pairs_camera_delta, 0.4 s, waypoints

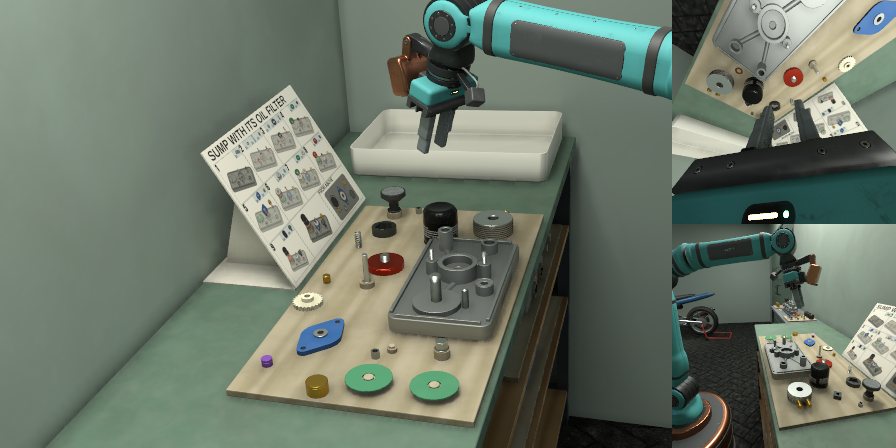R 161 -137 1525, -11 79 60, -77 31 -55, 30. Camera 788, -10 -91 -41

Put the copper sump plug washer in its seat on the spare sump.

position x=+48 y=+6 z=+78 rotation rx=-1.3 ry=+46.0 rz=+18.5
